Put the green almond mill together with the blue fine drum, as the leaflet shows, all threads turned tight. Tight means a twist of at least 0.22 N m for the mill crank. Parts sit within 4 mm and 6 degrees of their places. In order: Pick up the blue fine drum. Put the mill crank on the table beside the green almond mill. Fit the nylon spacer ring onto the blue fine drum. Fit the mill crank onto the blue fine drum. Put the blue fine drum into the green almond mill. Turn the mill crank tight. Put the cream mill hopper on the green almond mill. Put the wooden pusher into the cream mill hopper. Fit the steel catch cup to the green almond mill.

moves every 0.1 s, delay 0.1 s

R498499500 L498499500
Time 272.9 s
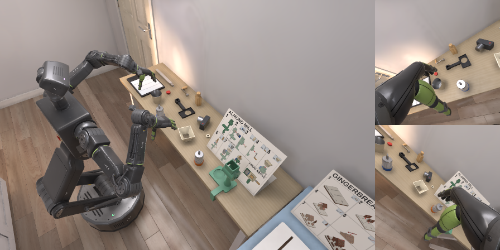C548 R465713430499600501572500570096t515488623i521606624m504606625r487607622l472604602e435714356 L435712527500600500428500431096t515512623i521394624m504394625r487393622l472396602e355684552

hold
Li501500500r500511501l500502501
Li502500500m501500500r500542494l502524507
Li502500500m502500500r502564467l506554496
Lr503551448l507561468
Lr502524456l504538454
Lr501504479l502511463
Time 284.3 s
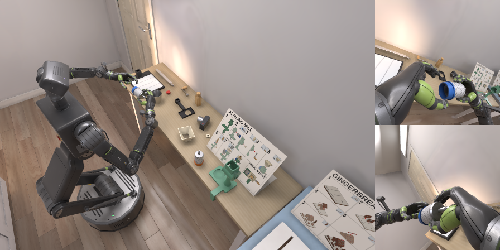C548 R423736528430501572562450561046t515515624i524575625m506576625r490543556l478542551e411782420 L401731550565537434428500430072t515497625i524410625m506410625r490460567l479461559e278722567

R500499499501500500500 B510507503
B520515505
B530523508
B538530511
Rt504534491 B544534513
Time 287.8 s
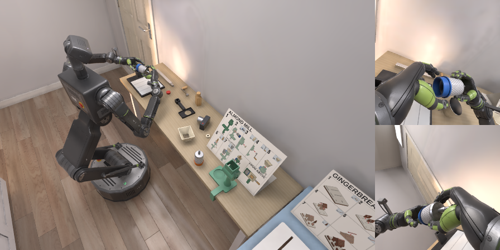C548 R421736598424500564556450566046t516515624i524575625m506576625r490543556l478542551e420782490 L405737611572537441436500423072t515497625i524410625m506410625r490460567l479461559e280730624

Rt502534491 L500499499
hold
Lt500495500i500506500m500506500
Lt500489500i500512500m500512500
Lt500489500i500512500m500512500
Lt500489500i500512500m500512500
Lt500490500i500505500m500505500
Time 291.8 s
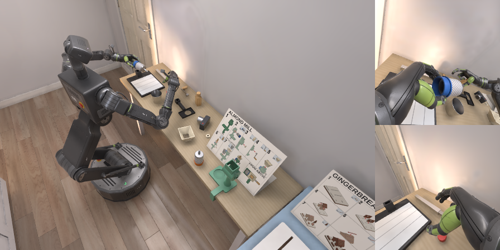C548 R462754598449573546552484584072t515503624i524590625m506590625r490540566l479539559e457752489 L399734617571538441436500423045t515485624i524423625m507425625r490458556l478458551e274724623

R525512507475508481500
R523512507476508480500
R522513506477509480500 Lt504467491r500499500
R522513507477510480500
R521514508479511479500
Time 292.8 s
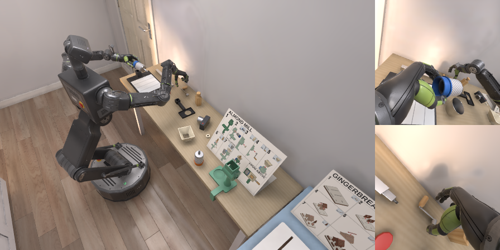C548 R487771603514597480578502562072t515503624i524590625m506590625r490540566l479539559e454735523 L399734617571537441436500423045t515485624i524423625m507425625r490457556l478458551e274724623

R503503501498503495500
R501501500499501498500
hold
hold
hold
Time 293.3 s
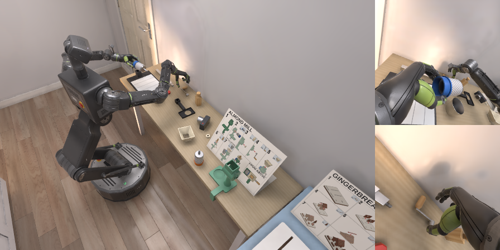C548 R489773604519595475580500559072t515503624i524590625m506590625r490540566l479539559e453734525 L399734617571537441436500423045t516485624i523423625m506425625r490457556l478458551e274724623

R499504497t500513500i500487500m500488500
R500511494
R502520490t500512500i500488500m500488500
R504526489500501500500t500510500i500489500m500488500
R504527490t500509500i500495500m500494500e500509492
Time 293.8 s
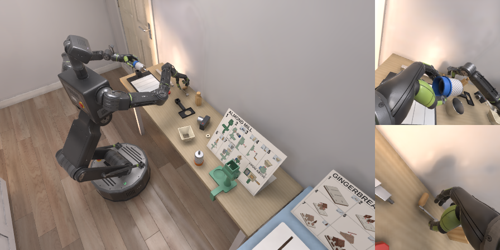C548 R489781601518595475581500559043t515518624i524575625m506575626r490540566l479539559e453739522 L399734617571537441436500423045t516485624i523423625m506425625r490457556l478458551e274724623

R504521492t500503500i500495500m500494500
R503514495t500502500i500497500
R501508497t500501500i499498500m500497499
Rt501512498i499494499m500494498r500500498l500500498
Rt500503499i500498499m500498499r500501500l500499500
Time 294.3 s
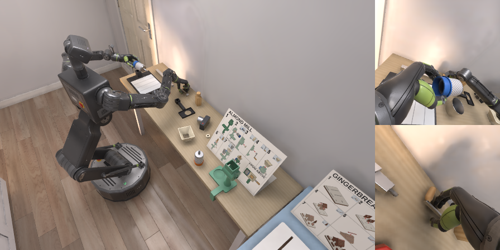C548 R490788599518595475581500559029t515525624i523569625m506568625r490540566l479539559e453741520 L399734617571537441436500423045t516485624i523423625m506425625r490457556l478458551e274724623

R500499498t501509498i500495499m500496499r500500498l500500499
Rt499495501i500503501m500503501r500500501l500500501
Rt500500501i500498501m500497501
Rt499500502i500497501
Ri500496500m500496500
Rt500504500i500494500m500495500
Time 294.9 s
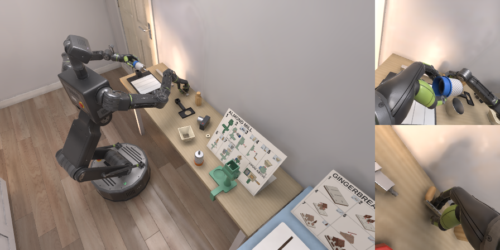C548 R491788599518595475581500559021t515528625i524565626m506564625r490540566l479539559e453741520 L399734617571537441436500423045t516485624i523423625m506425625r490457556l478458551e274724623

Rt500506500i500494500m500495500
Rt500506500i500495500m500495500
Rt500505500i500494500m500495500
Rt500506500i500494500m500495500
Rt500506500i500494500m500495500
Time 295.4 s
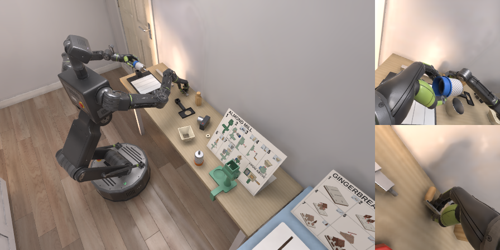C548 R491788599518595475581500559007t515536625i524557626m506557625r490540566l479539559e453741520 L399734617571537441436500423045t516485624i523423625m506425625r490457556l478458551e274724623

Rt500506500m500495500
Rt501507497i499495498m500497498 Lt502467491i499518496
Rt502519492i498489495m499492495r500500498l500500498
Rt504530485i496484493m499487492r500500497l501500497
Rt503525489i497487494m499490494
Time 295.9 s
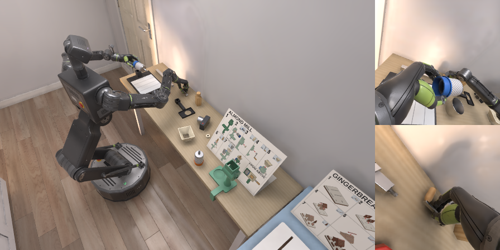C548 R491788599518595475581500559001t515538625i524554626m506554625r490540565l478539558e453741520 L399734617571537441436500423045t515485624i524423625m506425625r490457556l478458551e274724623

Rt503526488i497487494m499489494r500500497l501501497
R500497499t503522491i498488495m499490495r500500497
R500492498i497488495l500500498
R500482497r500500497l500500498
R501472493t503522490l500500498
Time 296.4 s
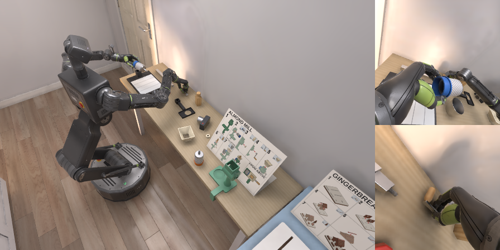C548 R491786599518595475581500559000t515539624i524554626m506554625r490540560l479540554e454740520 L399734617571537441436500423045t514485624i524423625m506425625r490457556l478458551e274724623

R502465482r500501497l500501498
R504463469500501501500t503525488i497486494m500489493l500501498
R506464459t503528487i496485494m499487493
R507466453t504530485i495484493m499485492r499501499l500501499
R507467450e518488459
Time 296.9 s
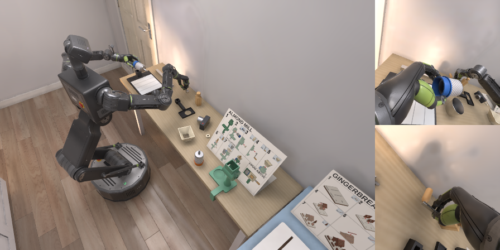C548 R493768585518595475581500558000t515539624i524554626m505555625r490541557l478541552e462736505 L399734617571537441436500423045t514485624i524423625m506425625r490457556l478458551e274724623

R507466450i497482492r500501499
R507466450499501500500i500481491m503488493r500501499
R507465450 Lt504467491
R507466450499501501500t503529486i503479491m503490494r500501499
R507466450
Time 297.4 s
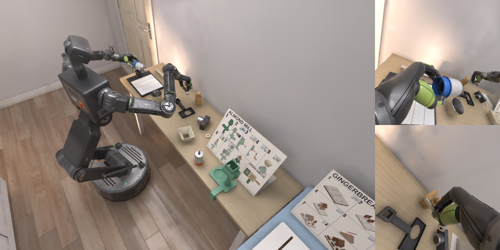C548 R497750558519595475581499558000t516540624i518556626m503552624r490542556l478542551e468728482 L399734617571537441436500423045t515485624i524423625m506425625r490457556l478458551e274724623

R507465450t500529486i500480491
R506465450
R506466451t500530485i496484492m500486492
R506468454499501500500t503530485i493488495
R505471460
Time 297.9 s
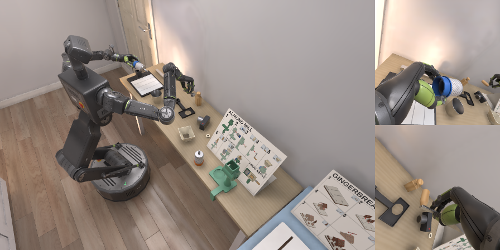C548 R500732532519595474582499558000t513539624i527550624m509556626r490543556l478542551e467719460 L399734616571538441436500423045t515485624i524423625m506425625r490457556l478458551e274724623

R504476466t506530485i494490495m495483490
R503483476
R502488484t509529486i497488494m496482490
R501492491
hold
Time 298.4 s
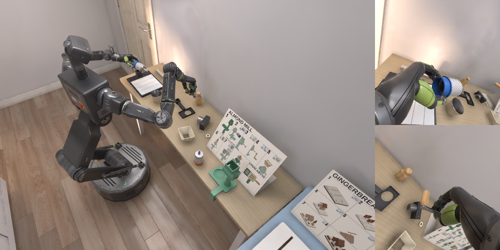C548 R503723518519594473582500557000t511540623i524553625m506556625r490543556l478542551e465715451 L399734616571538441436500423045t515485624i524423625m506425625r490457556l478458551e274724623

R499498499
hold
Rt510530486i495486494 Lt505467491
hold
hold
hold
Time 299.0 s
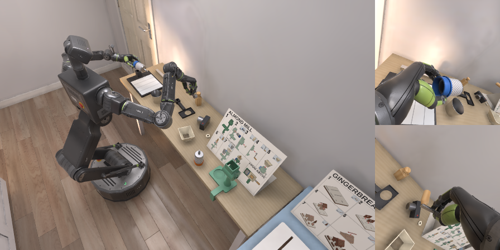C548 R503722517519594473582500557000t512540624i524553626m505556625r490543556l478542551e464714451 L400734616571538441436500423045t516485624i524423625m506426625r490457556l478458551e274724623

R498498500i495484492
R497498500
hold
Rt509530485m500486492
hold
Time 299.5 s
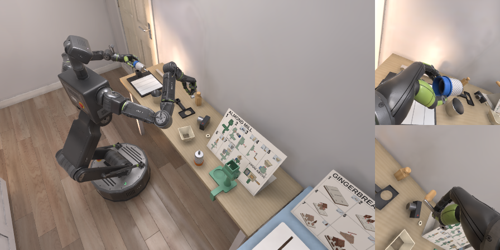C548 R502722517519594473582500557000t515539624i516555625m505552624r490543556l478542551e465714451 L400734616571538441436500423045t516485624i524423625m506426625r490457556l478458551e274724623

Rt506530485i503482492m500488493
B500498500
Rt502530485i503481492m501490494 B499494498
Rt500529486i503479491m502493496 Lt502467491i498519496 B497487496
Rt496528486 B495480495
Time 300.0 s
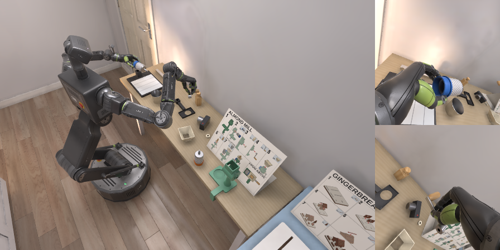C548 R503722516519594473582500557000t522540624i524556626m505550623r490543556l478542551e466714449 L401734616571537440436500423045t516485624i524423625m506426625r490457556l478458551e276724621

Rt494529485i494483492m499488493 B493473493
B491466491
B490460489
Rt495531485i494486494 B489455488
B488451487
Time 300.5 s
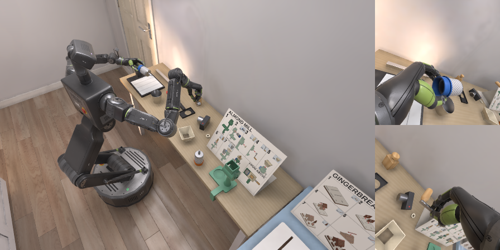C548 R514722496518594472584500554000t521538624i526553625m509552624r490543556l478542551e475714428 L414734598569537438433500425045t516485624i524423625m506426625r490457556l478458551e292724607

B487446486
Rt495530484i496484492m496489494 B486443485
B484438484
Rt494530485i498482492 B484437483
Rt495528486i499480491 B483435482
